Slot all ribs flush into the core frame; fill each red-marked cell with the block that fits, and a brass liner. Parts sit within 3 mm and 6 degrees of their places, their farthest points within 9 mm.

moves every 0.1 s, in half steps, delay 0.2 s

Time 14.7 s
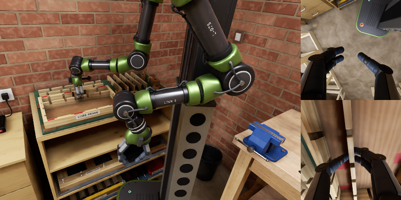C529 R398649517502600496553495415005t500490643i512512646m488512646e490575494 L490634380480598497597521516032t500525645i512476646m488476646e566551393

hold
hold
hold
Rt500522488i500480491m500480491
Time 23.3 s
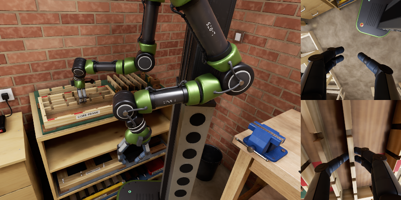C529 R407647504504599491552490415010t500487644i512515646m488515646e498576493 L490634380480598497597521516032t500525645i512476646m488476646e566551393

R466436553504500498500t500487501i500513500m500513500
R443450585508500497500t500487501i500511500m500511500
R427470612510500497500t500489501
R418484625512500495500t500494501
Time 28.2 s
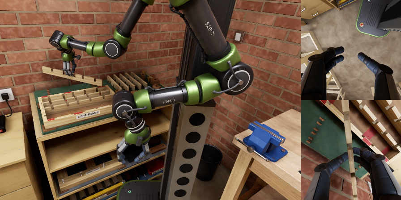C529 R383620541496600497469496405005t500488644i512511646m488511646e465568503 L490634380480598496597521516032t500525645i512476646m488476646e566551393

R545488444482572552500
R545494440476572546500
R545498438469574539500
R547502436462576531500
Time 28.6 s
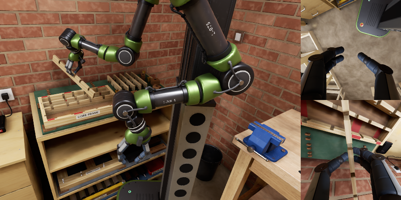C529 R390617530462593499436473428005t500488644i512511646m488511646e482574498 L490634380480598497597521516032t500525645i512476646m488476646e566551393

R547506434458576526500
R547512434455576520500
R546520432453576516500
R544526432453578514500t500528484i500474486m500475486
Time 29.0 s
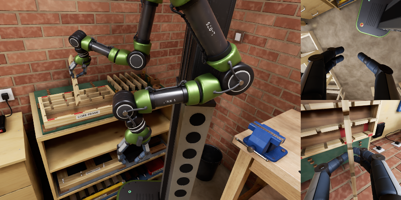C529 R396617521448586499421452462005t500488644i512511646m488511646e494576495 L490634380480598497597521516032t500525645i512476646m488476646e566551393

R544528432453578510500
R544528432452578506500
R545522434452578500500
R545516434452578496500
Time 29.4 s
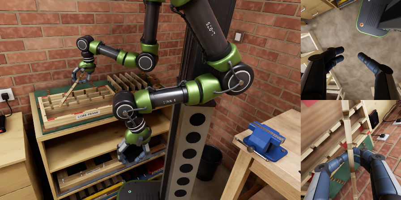C529 R402621510442581502419442511005t500488644i512510646m488510646e505576492 L490634380480598497597521516032t500525645i512476646m488476646e566551393

R543510434453578490500
R541506434456576482500
R537504439465568463500
R533506443471556446500
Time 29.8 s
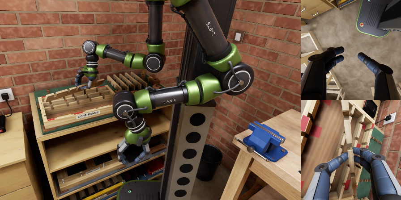C529 R409624500445584505434453558005t500488644i512510646m488510646e513575491 L490634380480598497597521516032t500525645i512476646m488476646e566551393

R530520445479540440500
R526540450485528443500
R519556464491516461500
R512560481
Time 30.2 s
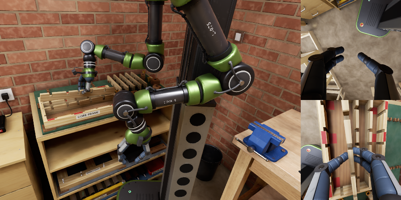C529 R416628489475597504447483583005t500488644i512511646m488510646e506576493 L490634380480598497597521516032t500525645i512476646m488476646e566551393

R507546493
hold
hold
hold
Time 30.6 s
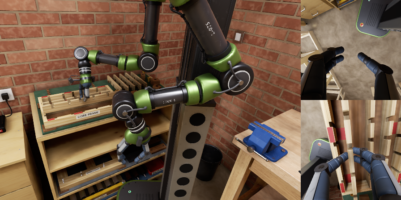C529 R417635487485599503449490585005t500488644i512511646m488511646e503576493 L490634380480598497597521516032t500525645i512476646m488476646e566551393

hold
hold
hold
R498498500
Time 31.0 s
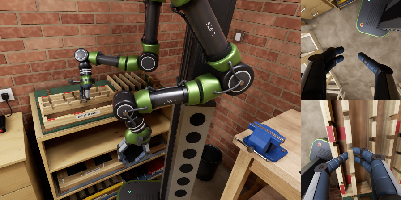C529 R417636487484599503449490585005t500488644i512511646m488511646e503576493 L490634380480598497597521516032t500525645i512476646m488476646e566551393

R498500500
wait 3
R500500502498500498500
R500504504494500497500t500527485i500474485m500474486
R500506504
R500510502
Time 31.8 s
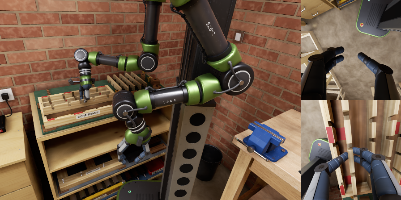C529 R417636487485599502449490585005t500488644i512511646m488511646e502576493 L490634380480598497597521516032t500525645i512476646m488476646e566551393

R500512500
R502516500
R502522500
R502530500
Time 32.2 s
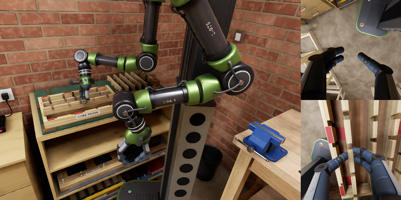C529 R417638487486599500449493586005t500488644i512510646m488510646e501576493 L490634380480598497597521516032t500525645i512476646m488476646e566551393

R500540500
R500548500
R500550500
R498550500
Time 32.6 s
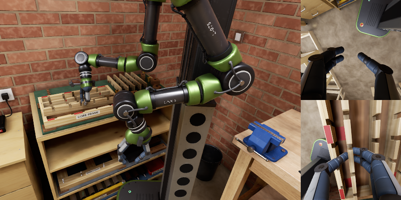C529 R417642487486599500449493586005t500488644i512510646m488510646e501576493 L490634380479598497597521516032t500525645i512476646m488476646e566551393

R500548500
R500540500
R502532500
hold
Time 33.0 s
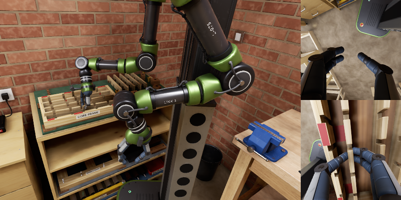C529 R417648487486599500449493586005t500488644i512510645m488510646e500576493 L490634380480598497597521516032t500525645i512476646m488476646e566551393

R502512502t500529483i500476488m500476488
R502504502
R500502502
hold
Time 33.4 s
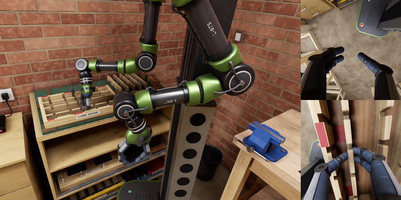C529 R417649487485599500449492586005t500488643i512511646m488511646e500576493 L490634380479598497597521516032t500525645i512476646m488476646e566551393

hold
hold
Rt500522488i500481491m500481491
R500500500t500508497i500493498m500493498
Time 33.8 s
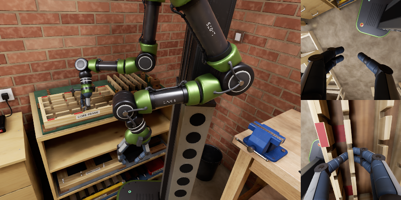C529 R417649487486599500449493586005t500488643i512511646m488511646e500576493 L490634380480598497597521516032t500525645i512476646m488476646e566551393

R500492500t500499500i500501500m500501500
R502478504t500498500i500502500m500502500
R507454513500498504500t500497500i500503500m500503500
R517434533503494512500t500497500i500504500m500504500
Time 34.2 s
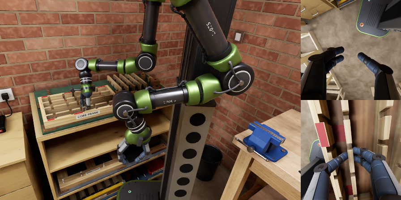C529 R417648487486599500449493586010t500486644i512512646m488512646e500576493 L490634380480598497597521516032t500525645i512476646m488476646e566551393

R531438564510484529500t500487500i500513500m500514500
R548454596518472543500t500488501i500513500
R560476621527458540500m500510500
R566488637535446529500m500505500
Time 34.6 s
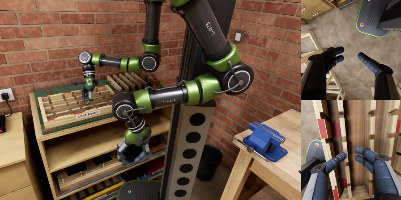C529 R420639496474596502444483581030t500475645i512522646m488522646e509575491 L490634380480598497597521516032t500525645i512476646m488476646e566551393

R566496643541438511500
R564500647542436498500i500501500
R564500647541436487500
R565500649538438479500
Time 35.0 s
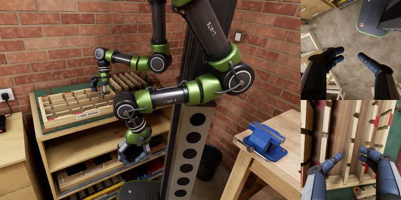C529 R430637518460591510426461555038t500472645i512527646m488527646e517574485 L490634380480598497597521516032t500525645i512476646m488476646e566551393

R565500649536438471500
R565500651533438467500
R563500653525438462500
R563500653516436456500
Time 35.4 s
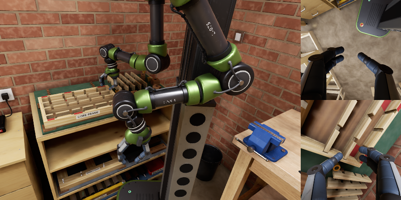C529 R442637545468594515407466513038t500472645i512527646m488527646e511575485 L490634380480598497597521516032t500525645i512476646m488476646e566551393

R559500652502436452500
R559498650490434451500
R559498650484434455500
R561500649485436463500
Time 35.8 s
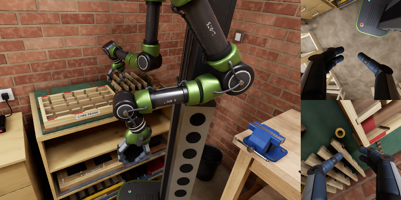C529 R452637569487599507403489478038t500472645i512527646m488527646e500576494 L490634380480598497597521516032t500525645i512476646m488476646e566551393

R560506645492444477500
R557514634497456486500
R544526599501472494500
R529536564
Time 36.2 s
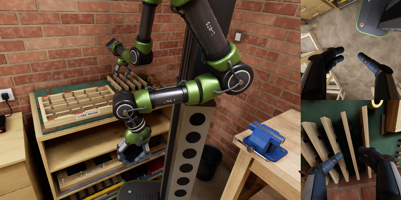C529 R461639591499600499413499451038t500472645i512527646m488527646e491574508 L490634381480598497597521516032t500525645i512476646m488476646e566551393

R513532531
hold
hold
hold
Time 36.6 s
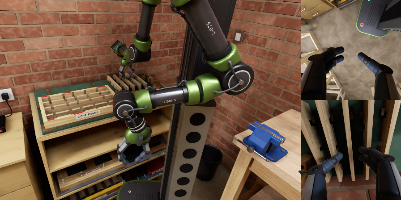C529 R464643597500600500415500448038t500472645i512527646m488527646e490573514 L490634381480598496597521516032t500525645i512476646m488476646e566551393

hold
R502510498t500503500i500496500m500496500
R502522498t500504500i500495500m500495500
R502530498
R500530498t500504500i500495500m500495500
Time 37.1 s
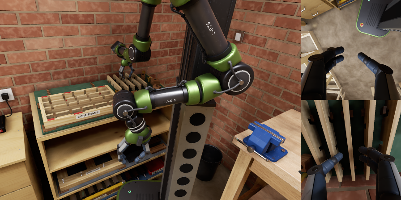C529 R464645597500600500415500448033t500474645i512525646m488525646e490573514 L490634380480598496597521516032t500525645i512476646m488476646e566551393

R500526498t500504500i500495500m500495500
R500520498t500504500i500495500
R500512498t500504500i500495500m500495500
Rt500504500i500495500m500495500
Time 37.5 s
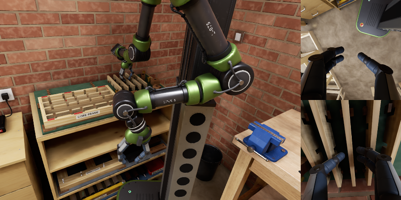C529 R464649597500600500415500448025t500478645i512520646m488520646e489572515 L490634380480598496597521516032t500525645i512476646m488476646e566551393

Rt500504500i500495500m500495500
Rt500504500i500495500m500495500
Rt500504500i500495500m500495500
Rt500504500i500495500m500495500
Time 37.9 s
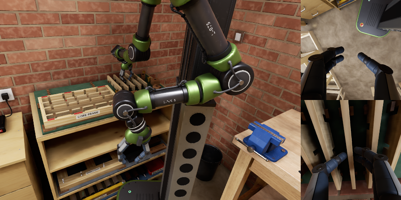C529 R464651597500600500415500448013t500483645i512513647m488514646e489572515 L490634380480598496597521516032t500525645i512476646m488476646e566551393

Rt500499500i500495500m500495500
Rt500505498i500496498m500496498
Rt500518492i500487494m500487494
R502498498t500529483i500479488m500479488
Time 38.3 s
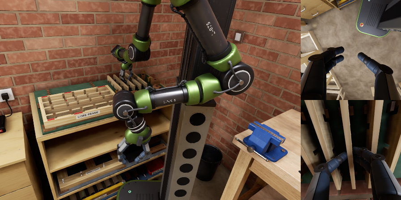C529 R464651597500600500415500448010t500484645i512510647m488511647e489572515 L490634380480598496597521516032t500525645i512476646m488476646e566551393

R502484498t500531481i500476487m500476487
R502466498i500475486
R498434494500506500500t500529483m500475487
R491406485502512502500
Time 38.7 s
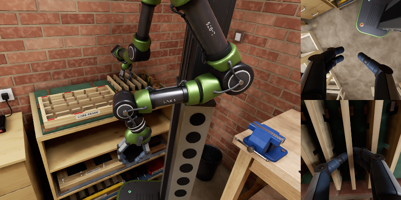C529 R464649597500600500415500448005t500488644i512510646m488510646e489573514 L490634381480598496597521516032t500525645i512476646m488476646e566551393

R477394462511528511500
R463400439522544522500
R453422424531556534500
R451446420532564542500
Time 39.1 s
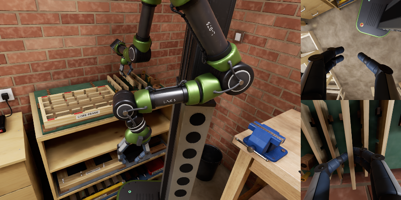C529 R462636595497600504410499456005t500488644i512510646m488510646e492574509 L490634381480598496597521516032t500525645i512476646m488476646e566551393

R451470418526568546500
R449484416518570549500
R445494414506572550500
R441498413496574548500
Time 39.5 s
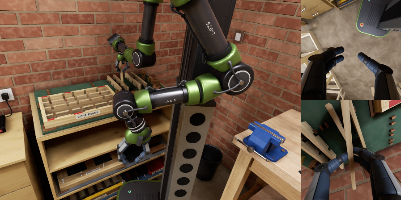C529 R452627581478594527402479492005t500488644i512510646m488510646e499576496 L490634380480598497597521516032t500525645i512476646m488476646e566551393

R438500411486576545500
R436502409477576542500
R436502407471576539500
R434502407467576539500
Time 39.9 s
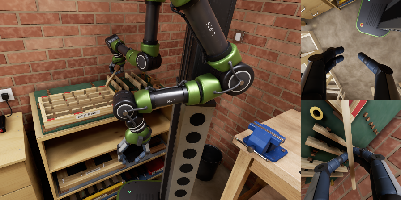C529 R442627567468588535416456532005t500488644i512510646m488510646e504576490 L490634380480598496597521516032t500525645i512476646m488476646e566551393

R434502407465576537500
R434500407463576535500
R434498407460576529500
R432498409458576524500
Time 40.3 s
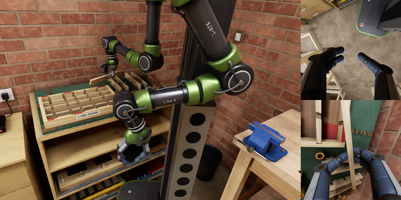C529 R431627552465587534448451570005t500488644i512510646m488510646e506576488 L490634380480598497597521516032t500525645i512476646m488476646e566551393

R432498409455576516500
R433498413452576506500
R435498417453576494500
R435498421454574484500
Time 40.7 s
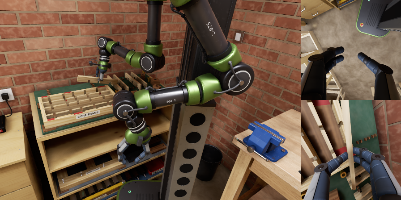C529 R422627539468590530483464592005t500488644i512510646m488510646e507576489 L490634380480598497597521516032t500525645i512476646m488476646e566551393

R435502423458574473500
R435502423461574469500
R435506419469578470500t500528484i500474486m500475486
R435508413480582478500
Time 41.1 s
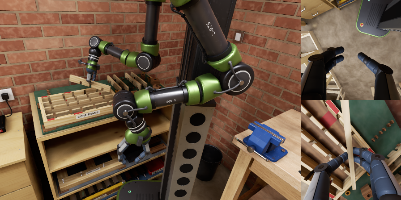C529 R411628525490598515525488596005t500488644i512510646m488510646e498576495 L490634380480598497597521516032t500525645i512476646m488476646e566551393

R432510405489586487500
R429512400496586494500
R427514392498578498500
R425520392500566500500
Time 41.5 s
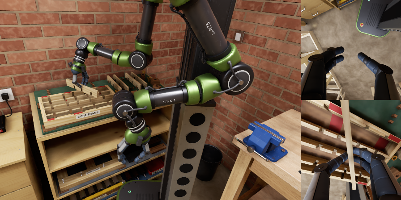C529 R402629513505600507560491579005t500488644i512510646m488510646e491575496 L490634380480598496597521516032t500525645i512476646m488476646e566551393

R438528411500544502500
R457536439500524502500
R477530468
hold
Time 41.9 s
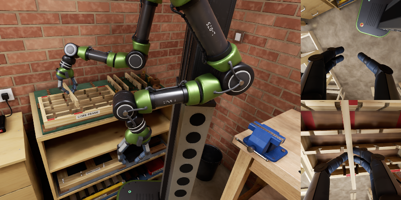C529 R391633496508600505583490554005t500488644i512510646m488510646e486575494 L490634380480598497597521516032t500525645i512476646m488476646e566551393

R500506496
hold
hold
hold
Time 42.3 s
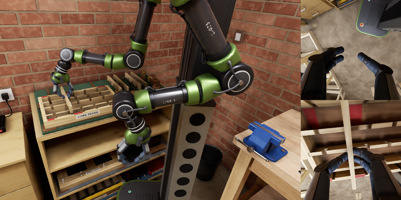C529 R389636494508600505585491552005t500488644i512510646m488510646e485574494 L490634380480598497597521516032t500525645i512476646m488476646e566551393

hold
R502500500
R504502502
R504506502
R504508502
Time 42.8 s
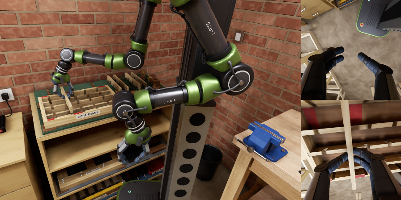C529 R389636494508600505585491552005t500488644i512510646m488510646e485574494 L490634380480598497597521516032t500525645i512476646m488476646e566551393

R502512500
R502514500
R502518500
R502520500
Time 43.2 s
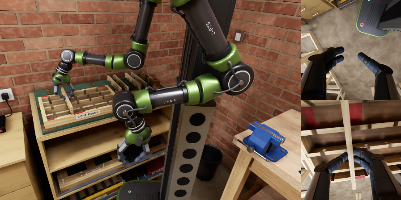C529 R389638494508600505585491552005t500488644i512510646m488510646e485574494 L490634380480598497597521516032t500525645i512476646m488476646e566551393

R502526500
R502530500t500527485i500473485m500474485
R500530502500500500500
R500526502
